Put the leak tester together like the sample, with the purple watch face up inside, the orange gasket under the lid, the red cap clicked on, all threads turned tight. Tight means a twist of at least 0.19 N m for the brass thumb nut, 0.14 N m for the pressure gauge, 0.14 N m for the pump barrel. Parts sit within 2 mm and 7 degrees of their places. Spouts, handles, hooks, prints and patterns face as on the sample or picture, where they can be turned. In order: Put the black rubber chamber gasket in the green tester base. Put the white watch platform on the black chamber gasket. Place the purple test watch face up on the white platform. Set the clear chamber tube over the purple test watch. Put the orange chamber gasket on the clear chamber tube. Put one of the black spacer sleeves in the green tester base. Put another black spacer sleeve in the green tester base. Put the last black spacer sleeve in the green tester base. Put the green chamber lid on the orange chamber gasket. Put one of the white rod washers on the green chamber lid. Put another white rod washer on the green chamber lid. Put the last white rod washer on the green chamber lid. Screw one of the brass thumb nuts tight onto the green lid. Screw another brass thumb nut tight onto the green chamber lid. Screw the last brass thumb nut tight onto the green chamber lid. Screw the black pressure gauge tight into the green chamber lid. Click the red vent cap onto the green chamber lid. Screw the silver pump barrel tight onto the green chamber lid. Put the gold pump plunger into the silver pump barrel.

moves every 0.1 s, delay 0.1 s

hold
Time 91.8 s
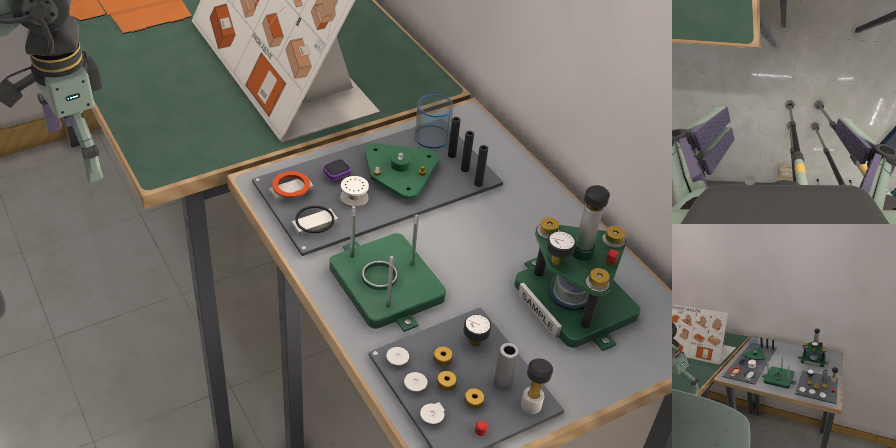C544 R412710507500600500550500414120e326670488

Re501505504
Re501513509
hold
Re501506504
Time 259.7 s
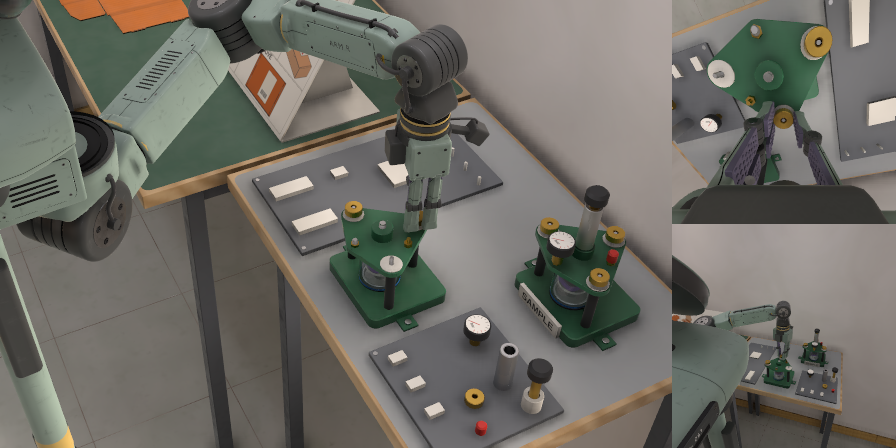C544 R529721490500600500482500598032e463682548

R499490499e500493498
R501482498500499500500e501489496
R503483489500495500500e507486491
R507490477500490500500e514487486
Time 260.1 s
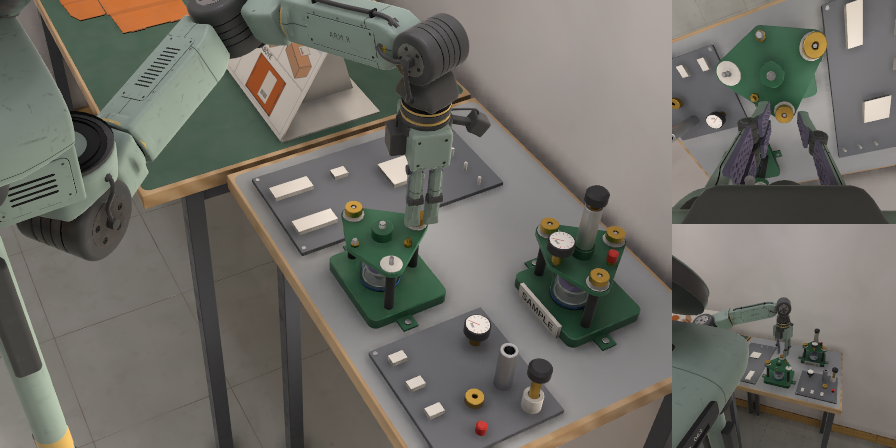C544 R530715487500600500477500597034e464678546

R510496468500486500500e520488481
R511501464500484500503e522490479
R510503467500483500503e519491481
R508504471500483500503e517493483
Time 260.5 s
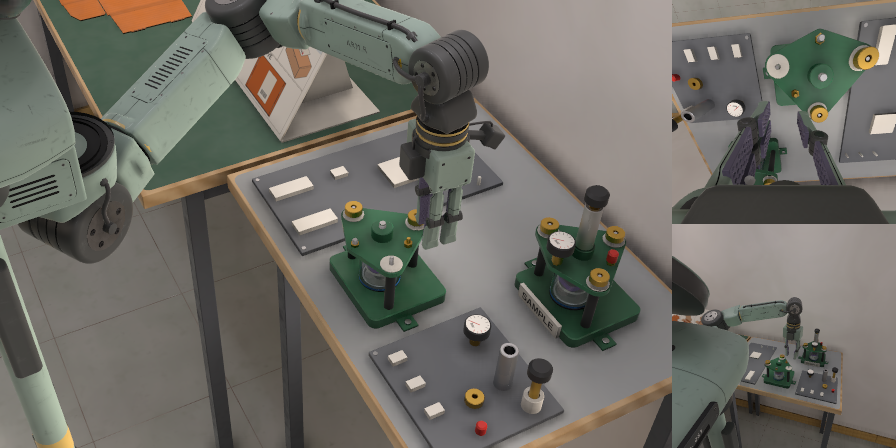C544 R534715472500600501454499589037e473674537

R509506467499484500500e519494480
R512509459499484500500e523495474
R513511455500483500500e525496470
R512510458500482499500e523496470
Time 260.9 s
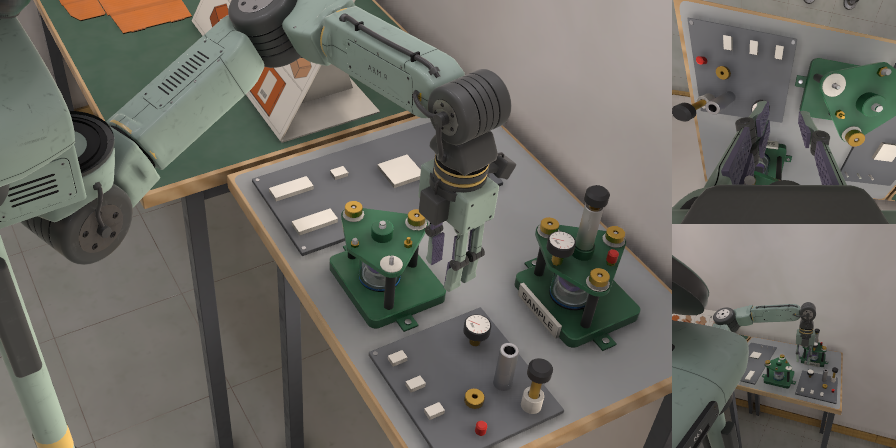C544 R539719457499600500436499577037e483671526

R512509459500482499500e520497471
R512510460500482499500
R511514464499481500500e522513474
R509518469499482500500e520518478
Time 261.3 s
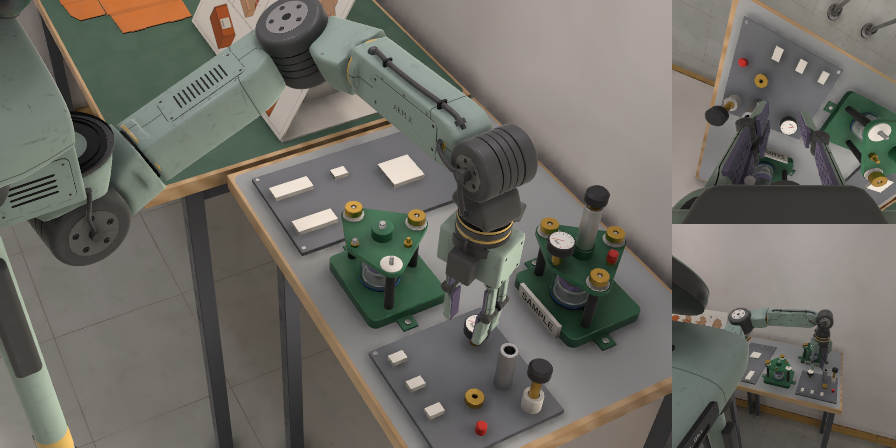C544 R544725439499600500415499553037e492673513

R507526477500489499500
R505532482500495499500
R503530491
R501524497
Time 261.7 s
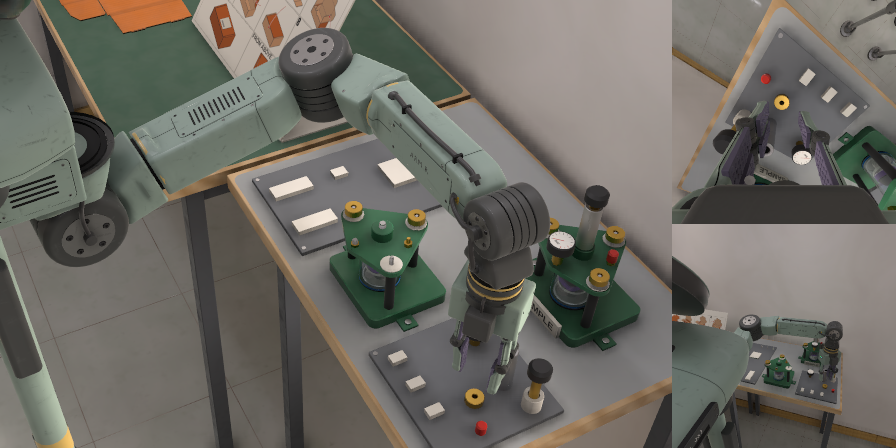C544 R546736432500600501411499546037e497680508

R500512500
R499504500
Re498496502
hold
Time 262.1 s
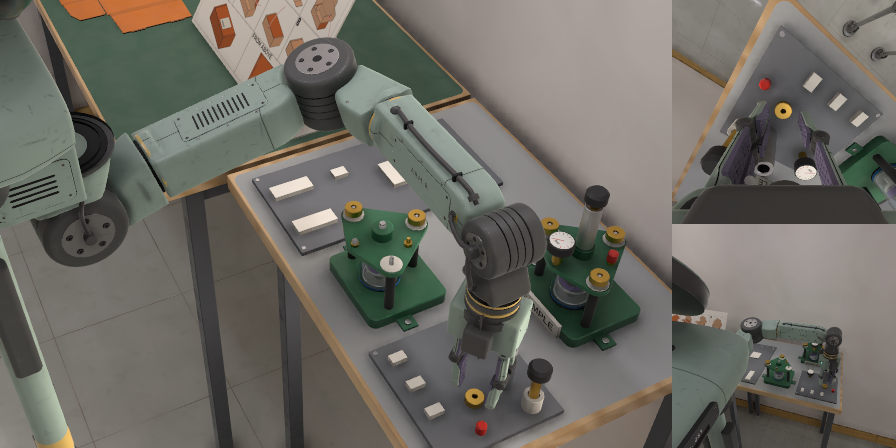C544 R546739432500600500411500546037e498681508

hold
R500506499500496500500
R500511498500492500500
R500513498
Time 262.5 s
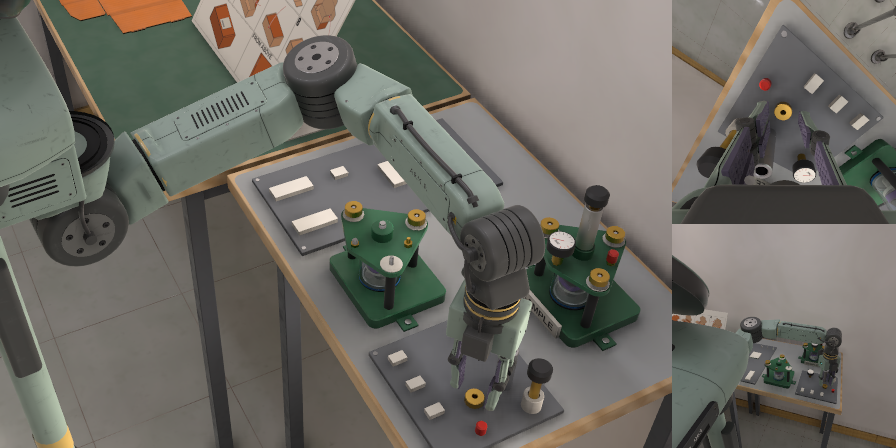C544 R546742432500600500409500541037e498682508

R500511499
R500507500
hold
hold
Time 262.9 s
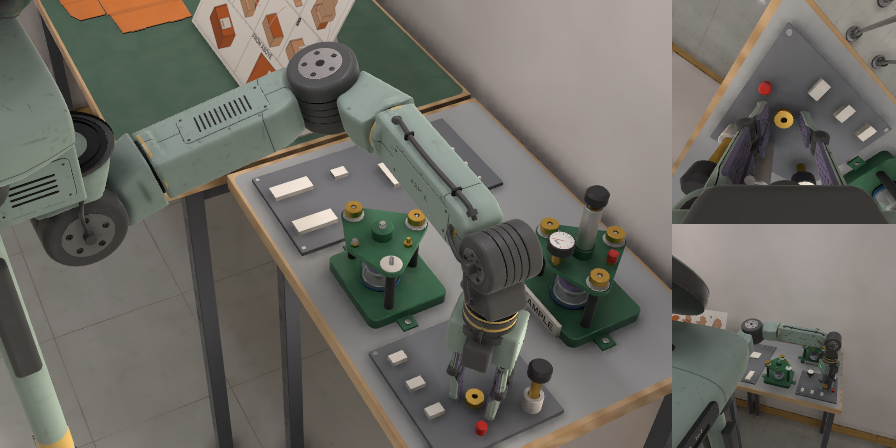C544 R546745432500600500408500540037e498684508

R500500500500500500482
hold
hold
hold
hold
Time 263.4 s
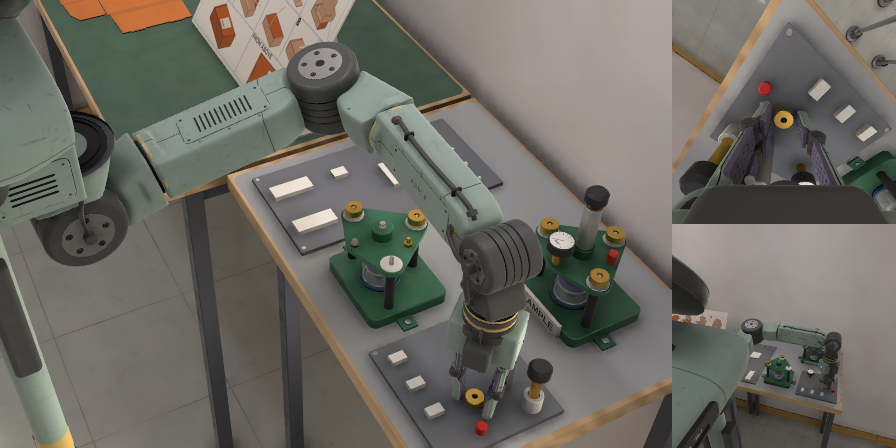C544 R546745432500600500408500540024e498684508

hold
R500498500
R500490500500500500495
R500480500
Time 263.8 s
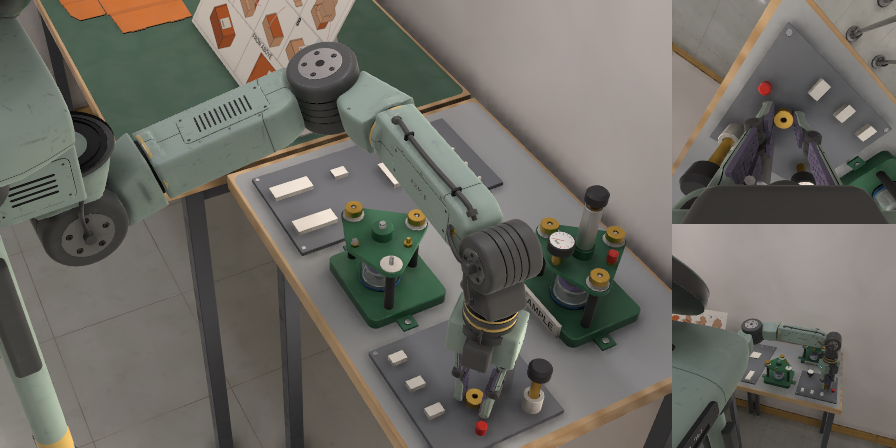C544 R546744432500600500408500540023e498683508

R498467503e494482501
R494459508500499500500e490476504
R487460519500493500500
R480468529500488501500
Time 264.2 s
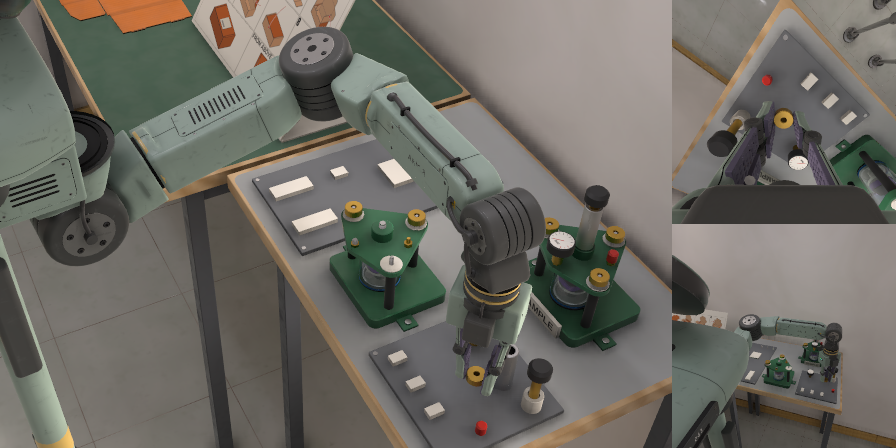C544 R544730434501600500408501539023e494675511

R476476537500485501500e473484533
R473483539500485501500e473494536
R472486541500485501500e474504537
R472487542500485501500
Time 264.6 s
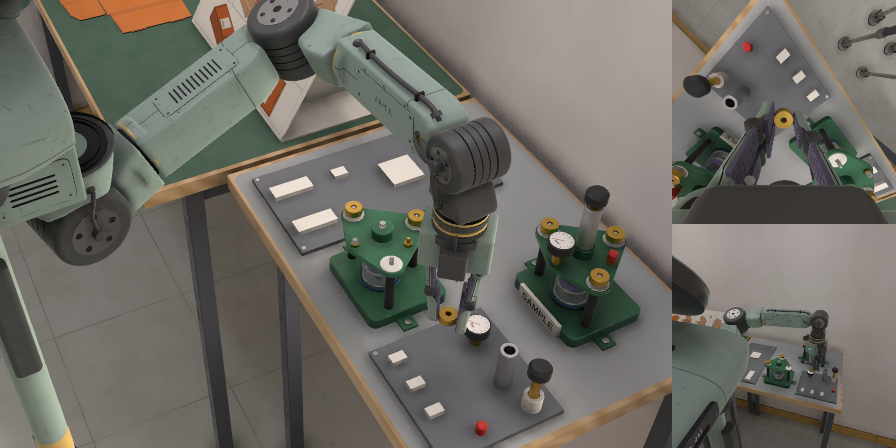C544 R533720450501600500402501517023e482672527

R473488540501486501500
R475490536501488501500
R481497528500490501500e473497521
R488502519500492501500
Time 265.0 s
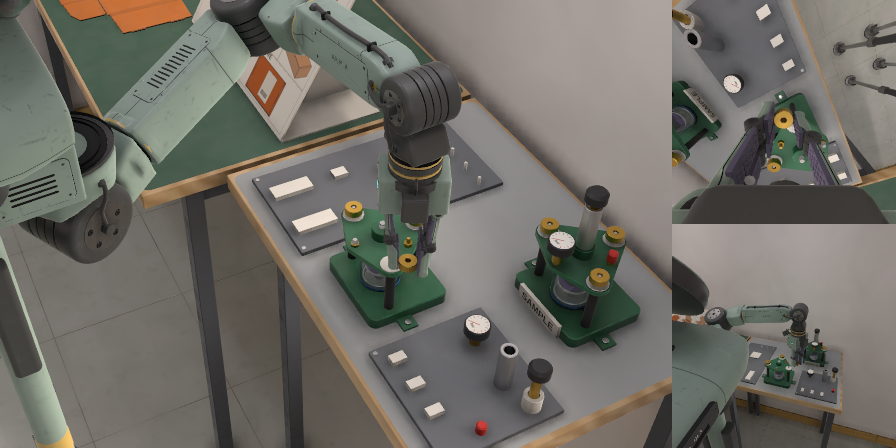C544 R522715466501600500400501498023e469671539

R494503510
R498501502500499500500
hold
R500500500
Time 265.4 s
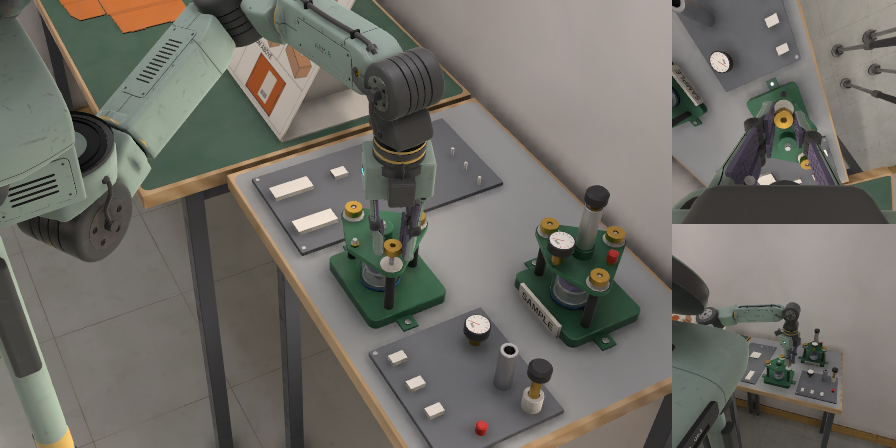C544 R520716470500600500400500492023e466671541

hold
R500502501
R500504501
R500506500
R500506500
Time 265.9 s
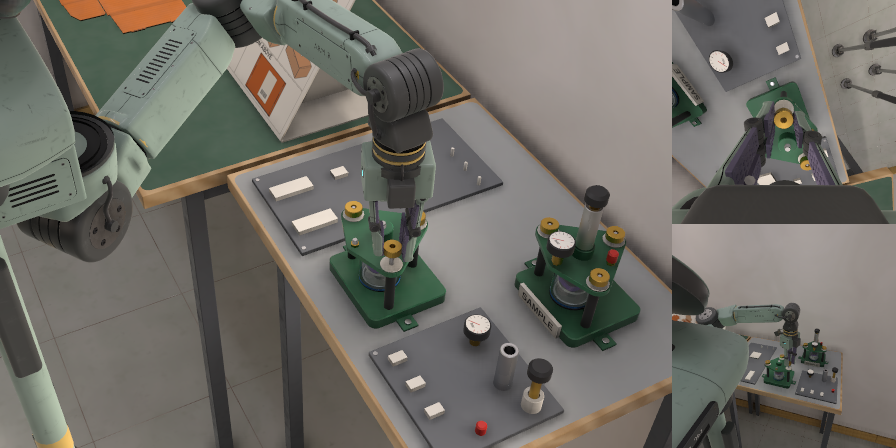C544 R520717470500600500400500492023e466672541

R500505500
R500505500
R500505500
R500505500
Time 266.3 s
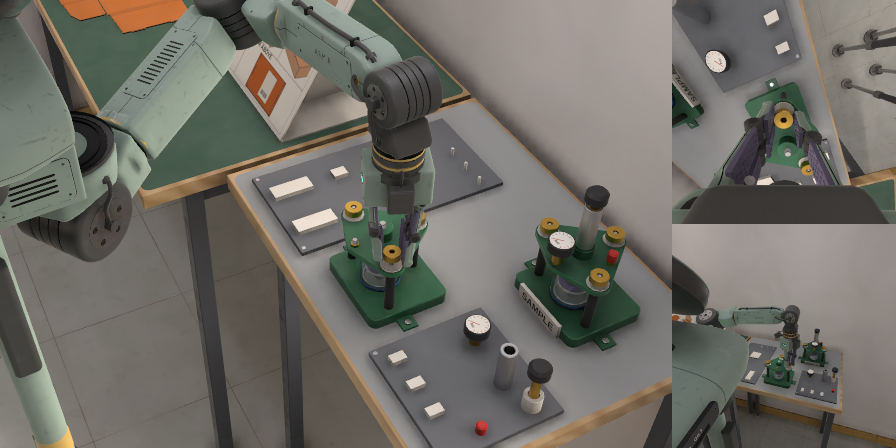C544 R520720470500600500400500493023e467673542

hold
hold
R500502500501522500500e504507500
R500501501501544500500
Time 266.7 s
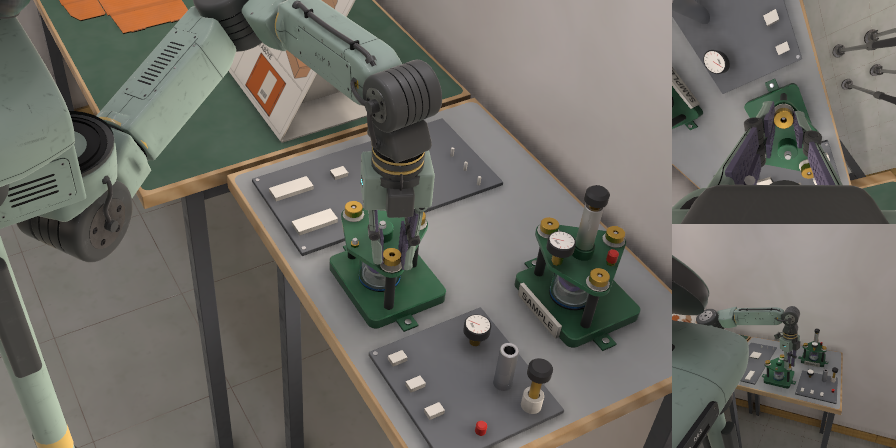C544 R520720470500600500400500505023e467675542

R500501501500552500500e509521502
R500501501500554500500e503508501
R500501500500553500500e502504500
R500501501500554500500e501501499
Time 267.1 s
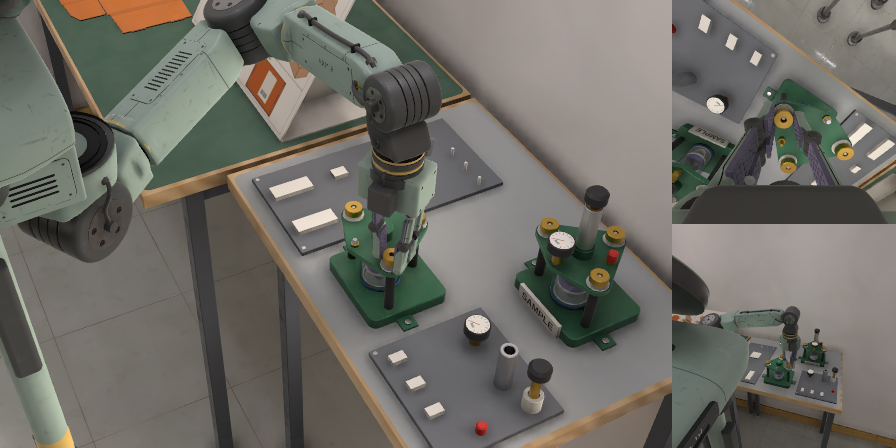C544 R520720470500600500432500573023e469680542

R500501501500554500500e501501499
R500501501501554500500e499498500
R500501501501554500500e500499500
R500501501500554500500e504507499
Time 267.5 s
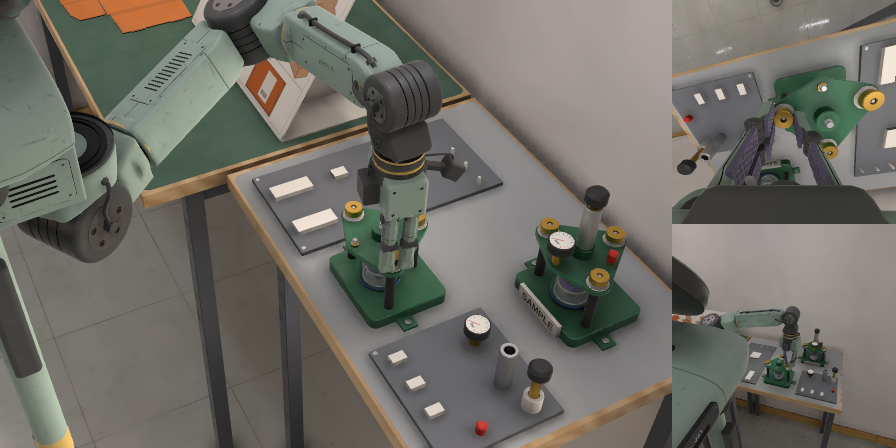C544 R520720470500600500506500600023e469680542

R500501501500554500500e501502500
R500501501501550500500e501501500
R500501501501532500500
hold
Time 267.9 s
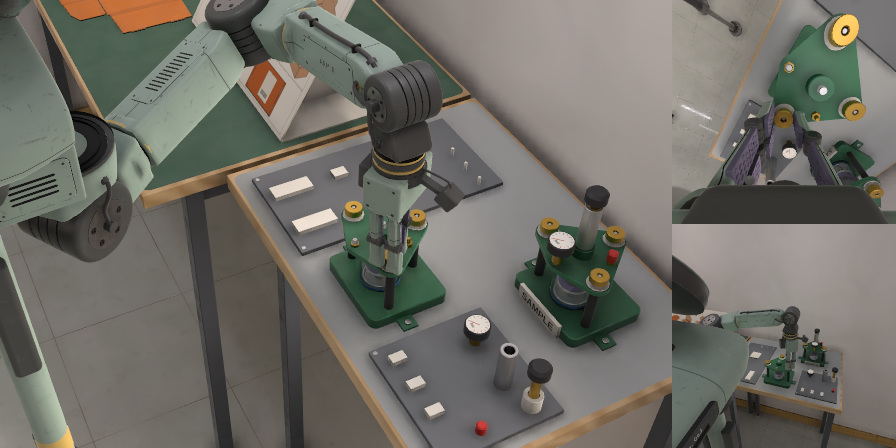C544 R520720470500600500564500577023e470681542

R500501501500502500500
hold
R500501501500500500510
hold
R500501501501495500500
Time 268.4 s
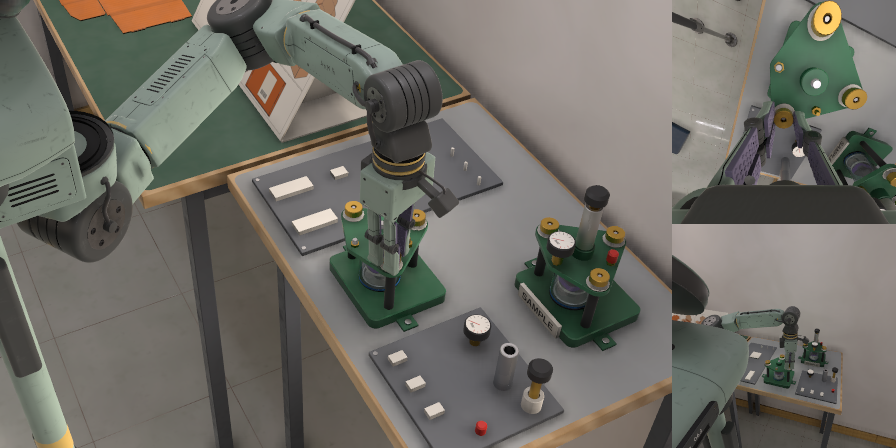C544 R520720470500600499567500574023e471682542

R500501501501476500500e495488499
R500501501500456501500
R500501501500448500500e490480499
R500500501500446500500e488475497
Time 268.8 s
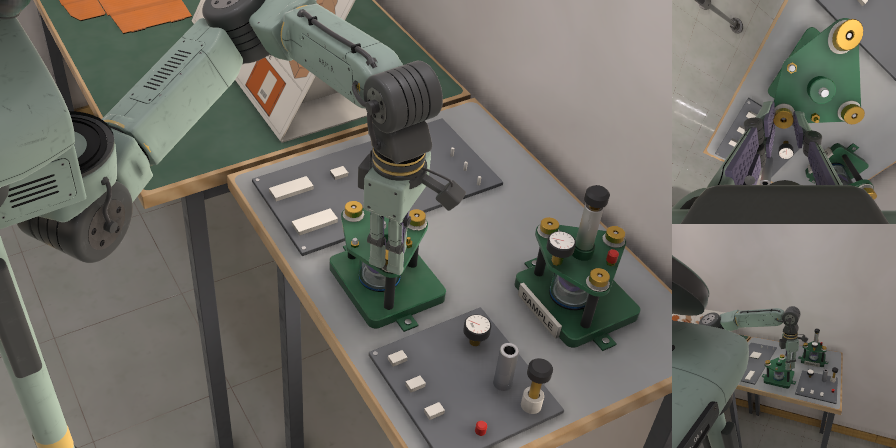C544 R520721470500600500519500598031e468676542

R499499500500447500500
R500499500500447500500e497493499
R500500500500447500500e502503501
R500501500500446500500e501501500
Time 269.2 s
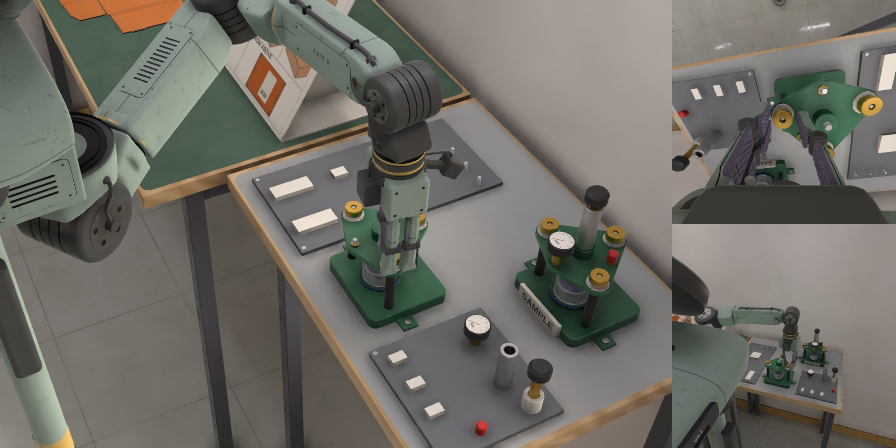C544 R520720470500600500450500587033e466671542

R500500499500447500500e500500500
R500499499500446500500e500498499
R500500500500447500500e502503500
R500500500500447500500
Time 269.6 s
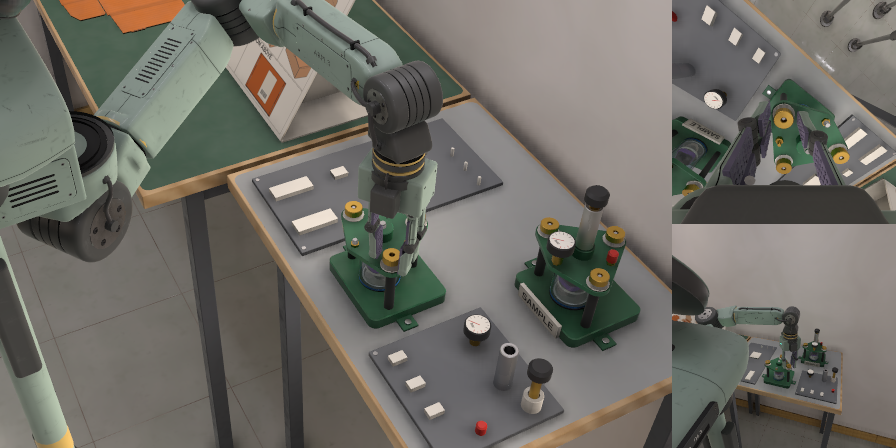C544 R520720470500600500401500515033e466671541

R500500500500445500500e500501500
R500500500500446500500
R500501499500446500500e501501500
R500500500500446500500e501501500
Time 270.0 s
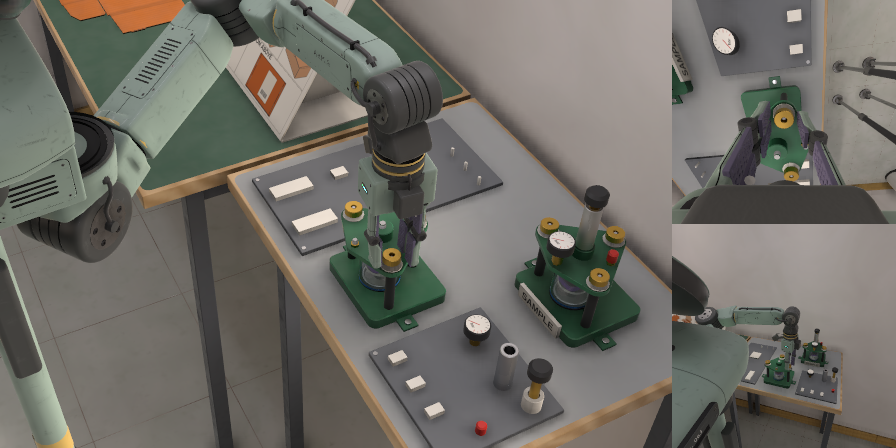C544 R520720470500600500415500447033e465670541

R500500500499446500500e502504501
R500500500500445500500e499498500
R500500500500447500500e500500500
R500500500500446500500e502504500
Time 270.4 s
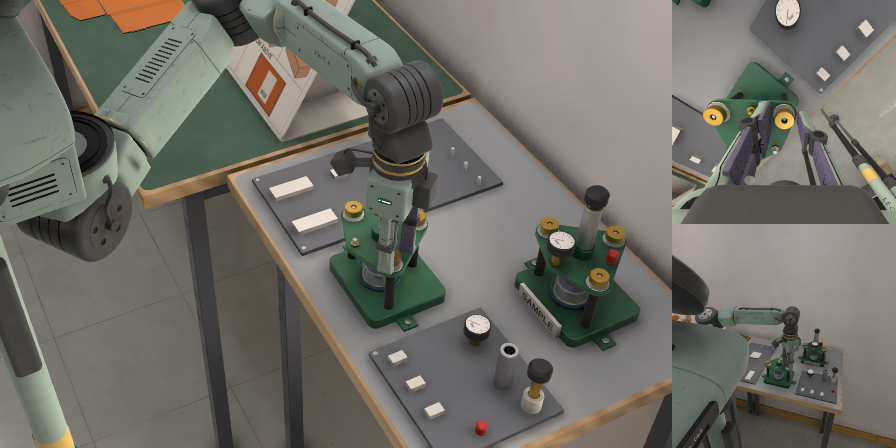C544 R520720470500600500479500402033e466671541

R500500500500446500500e501501500
R501500500500445500500e500499500
R500500500500446500500e499498500
R500500500500446500500e499499500
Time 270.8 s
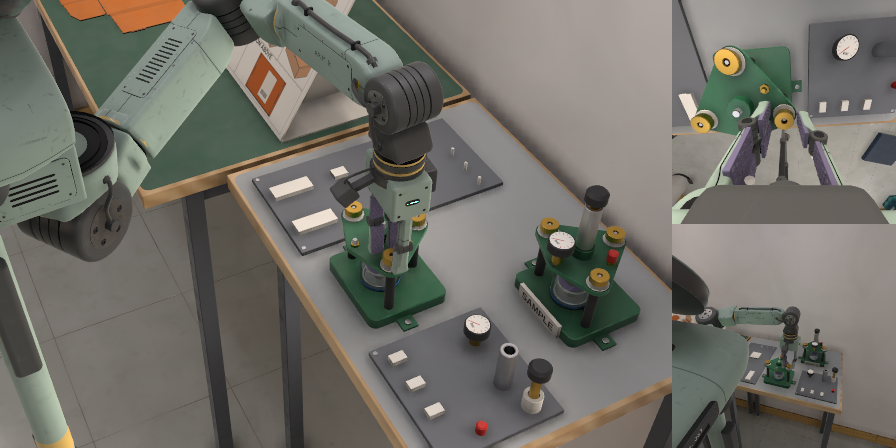C544 R520720470500600500564500423033e466671541

R500500500500446500500e499499500
R500500500500446500500e501504501
R500500500500447500500
R501500500500450500486
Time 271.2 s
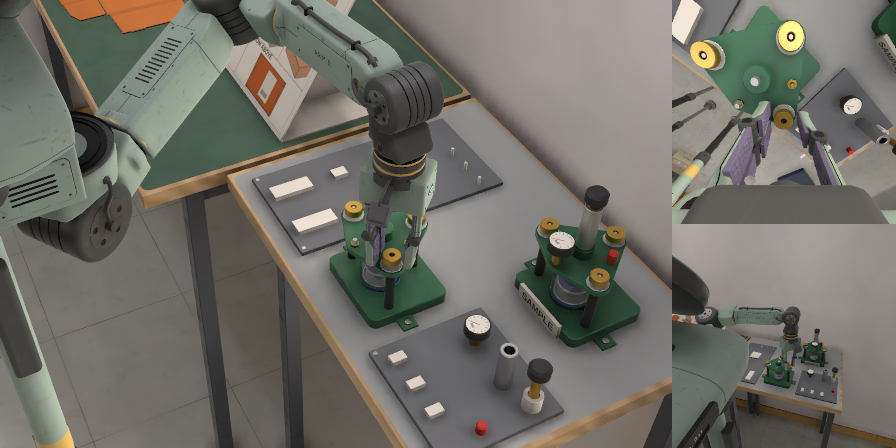C544 R520720470500600500600500494033e465670541

R500499501500470500500
R500500500500494500500
R500500500500522500500
R500500500500544500500
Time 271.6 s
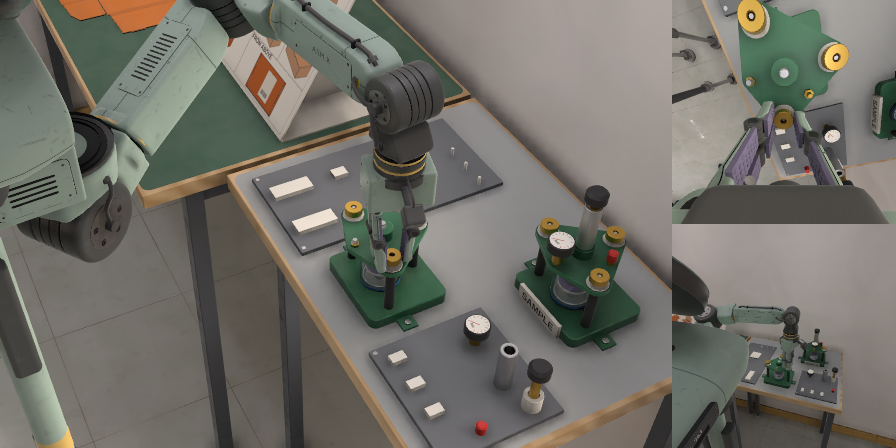C544 R520720470500600500600500506023e465669541

R500500500499553500500
R500500500499553500495e510522503
R500500500500554500500
R500501500500555500500e503506500
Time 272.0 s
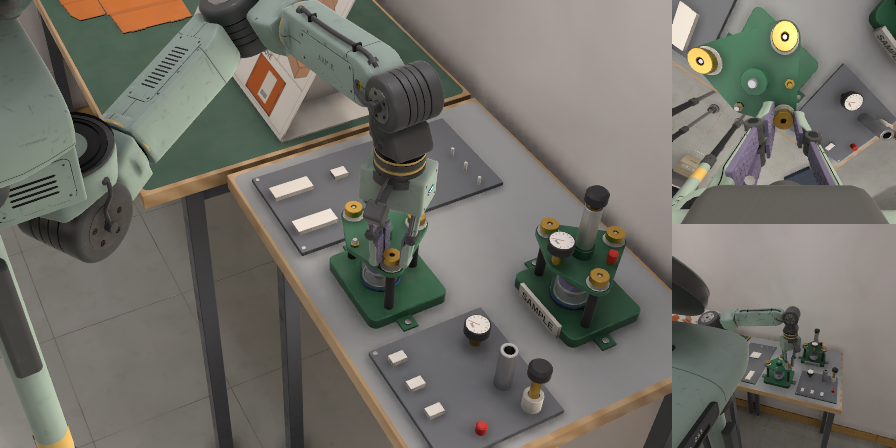C544 R520720470500600500574500432023e470679542

R500501500500554500500e500502501
R499501500500554500500e498496500
R499501500500554500500e500501500
R499501500500555500500e499498500
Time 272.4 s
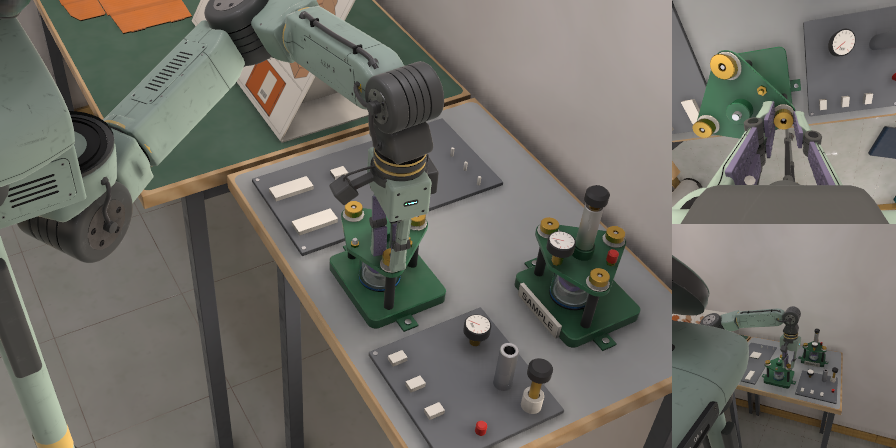C544 R520720470500600500512500401023e470679542

R499501501500554500500e500502501
R499501501500554500500e500502501
R500501501500555500500e501503500
R500501501500555500500e499499500
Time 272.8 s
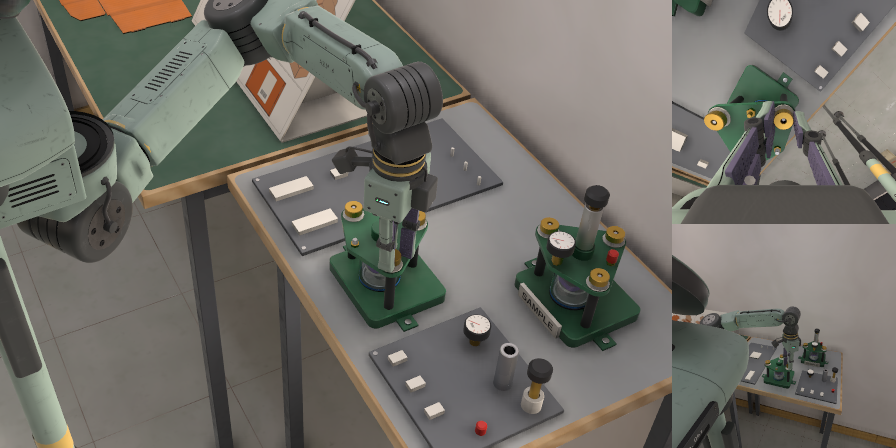C544 R520720470500600500437500423023e470680542

R500501501500555500500e500500500
R500501501500554500500e499499500
R500501501500555500500e500501500
R500501502501555500500e499498500
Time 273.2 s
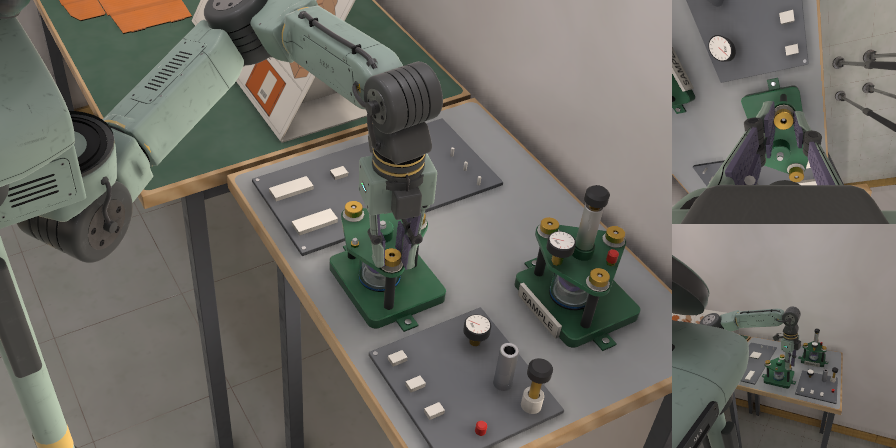C544 R520720470500600500400500495023e470680542

R500501502501553500500e500500500
R501501501500553500500e499499501
R501501501500555500500e500501501
R501501501500555500500e499498500
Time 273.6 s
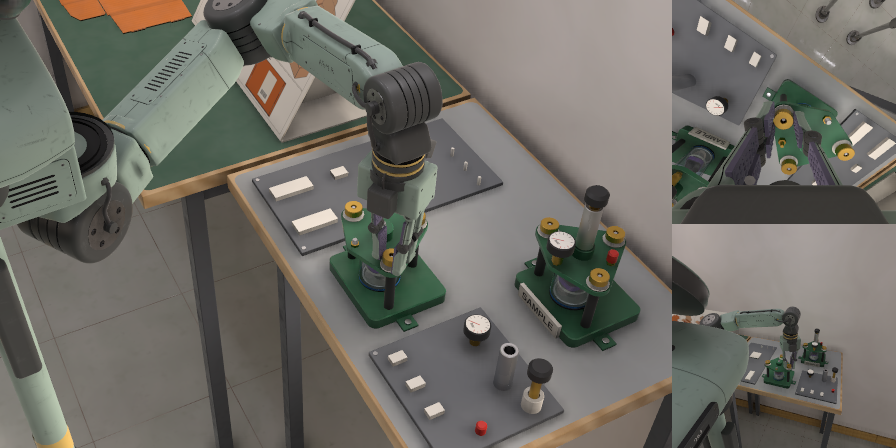C544 R520720470500600500427500568023e470679542

R501501501500554500500e499499500
R501501501500554499500e501505501
R501501501500554499500e501503500
R501501501500554500500e503506500
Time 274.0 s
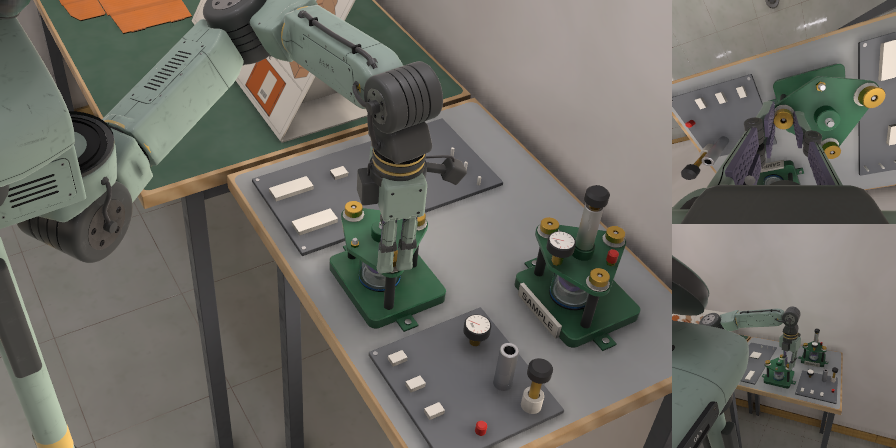C544 R520720470500600500510500600023e470680542

R501501500500555500500
R501501500500550500500e508518500
R501501500500531500500
R501501500500511500500
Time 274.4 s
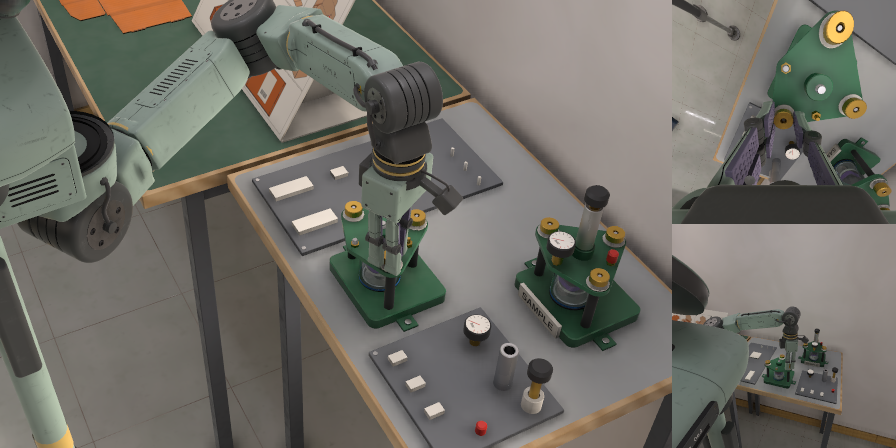C544 R520720470500600500570500572023e472685542

hold
hold
R501501500500499500510
R501501500500494500500
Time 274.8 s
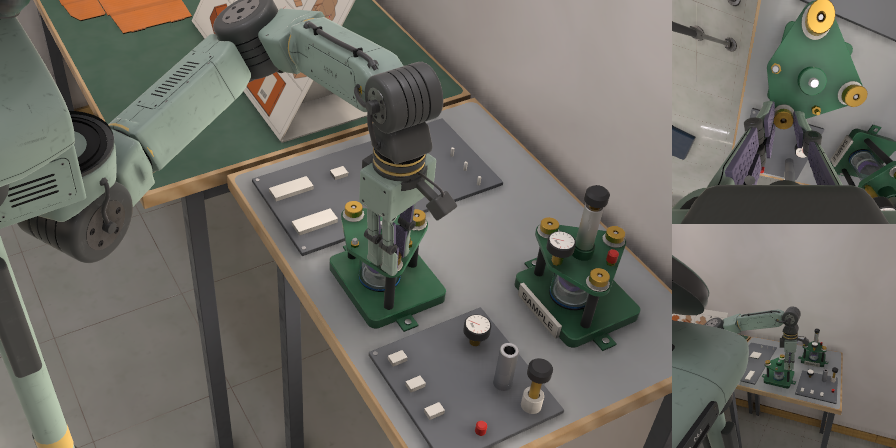C544 R520720470500600500571500570024e472686542

R501501500500475500500e495491501
R500500500500456500500
R499499500500448500500e490480501
R499500500500447500500
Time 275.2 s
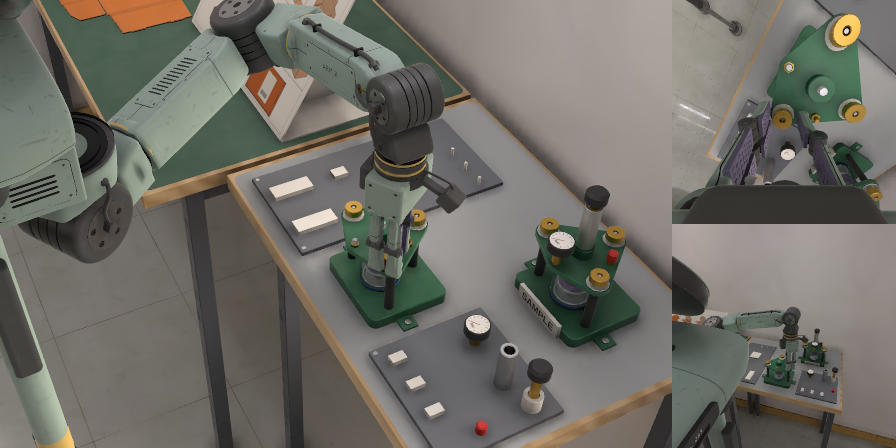C544 R520721470500600500533500594033e470680542

R499500501500447500500e489478499
R500500500500447500500
R500499500500446500500
R500500500500446500500e496492499
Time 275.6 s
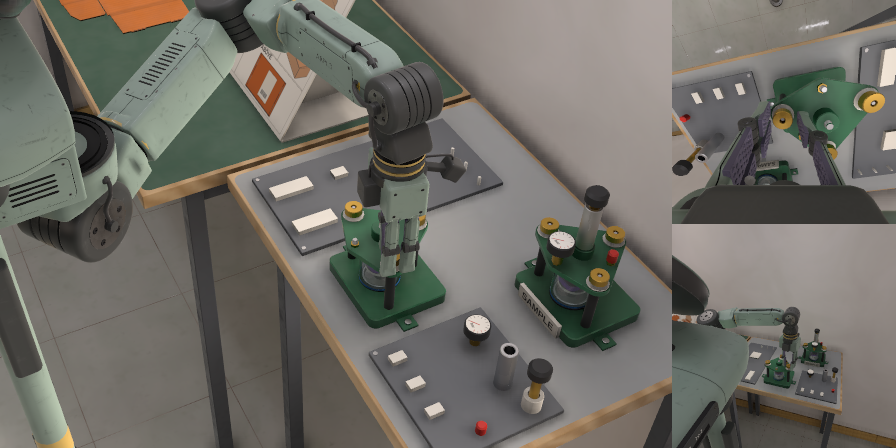C544 R520721470500600500455500589033e466672541

R500500500500446500500e500500500
R499500499500446500500e500500500
R500500499500446500500e500500500
R500500500500446500500e499498500
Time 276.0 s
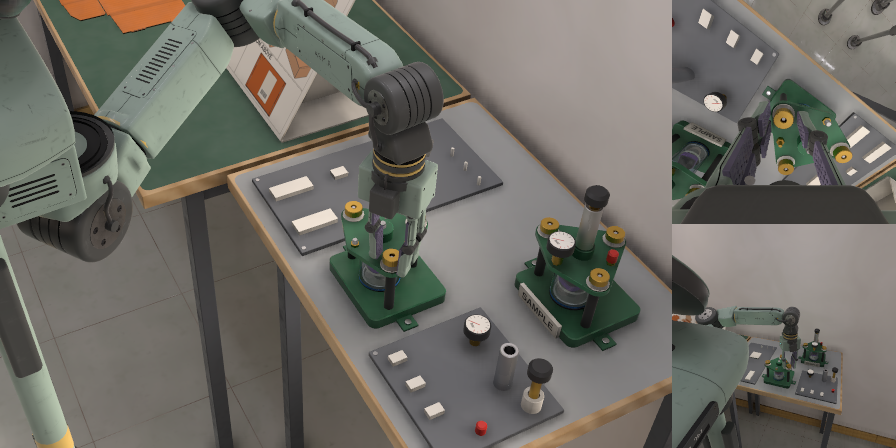C544 R520721470500600500404500528033e466671541

R500500500500446500500e501503501
R500500500500446500500
R500500499500445500500e501501500
R500499500500445500500e501501500
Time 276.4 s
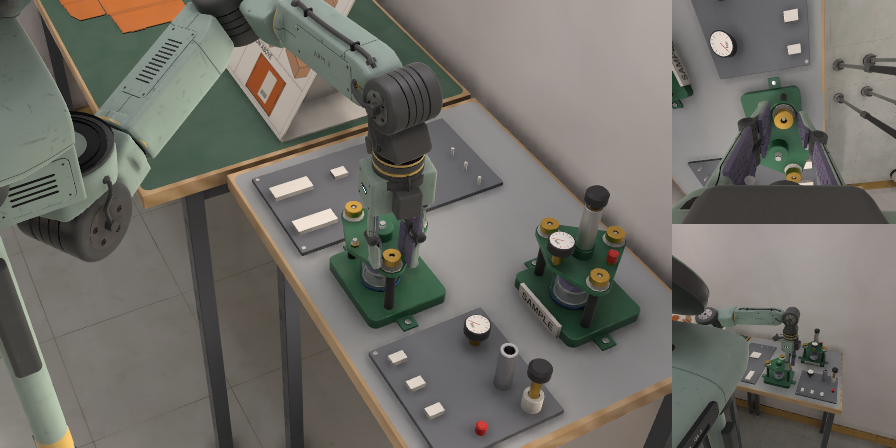C544 R520721470500600500419500441033e466671541

R500500500500446500500e502504500
R500500500500445500500
R500500500500445500500e500500500
R500500500500446500500
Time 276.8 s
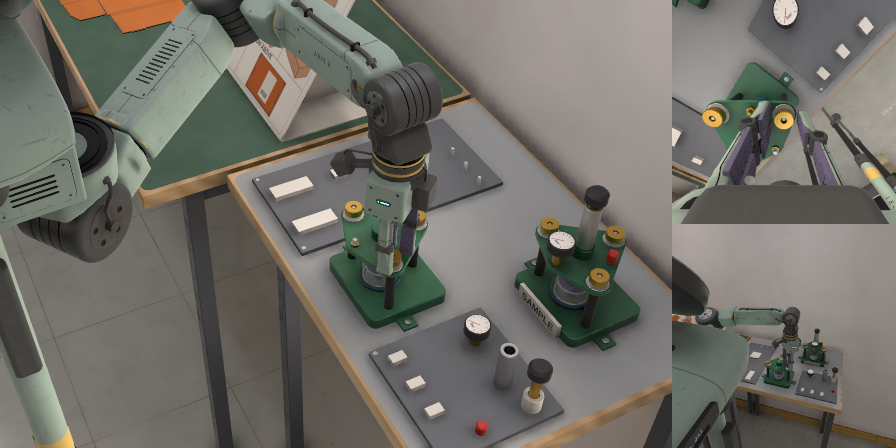C544 R520721470500600500478500402033e466671541

R501501500499447500500e501501500
R500500500500446500500e503506501
R500500500500445500500e501503501
R500500500500446500500e499499500
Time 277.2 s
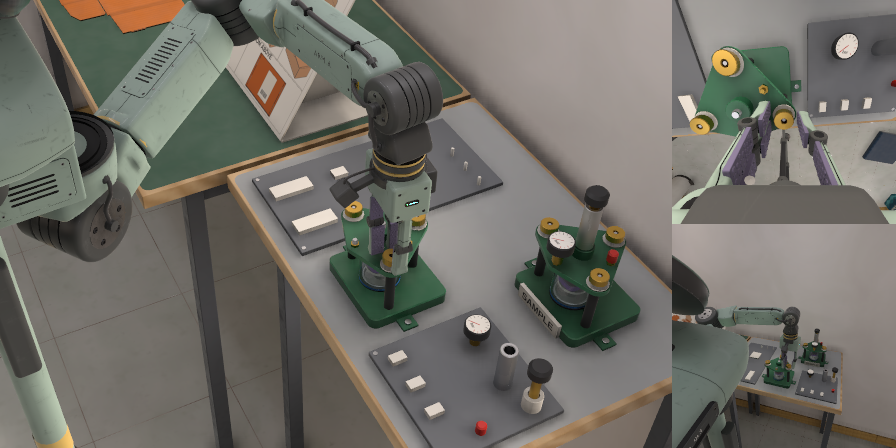C544 R520721470500600500564500423033e466671541

R500500500500447500500e499498500
R500500501500446500500e501503501
R500500501500446500500
R500500500500449500486
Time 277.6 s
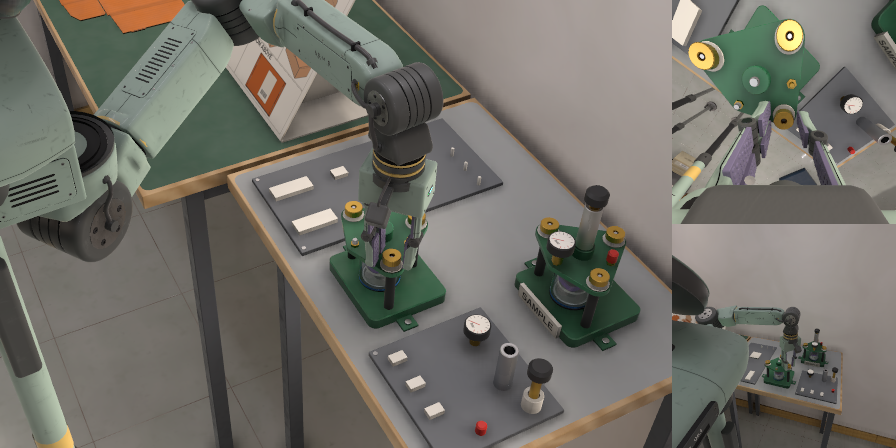C544 R520721470500600500600500493033e465670541

R500499500500470500500
R501500500500495500500
R500501500500523500500
R500501500500544500500
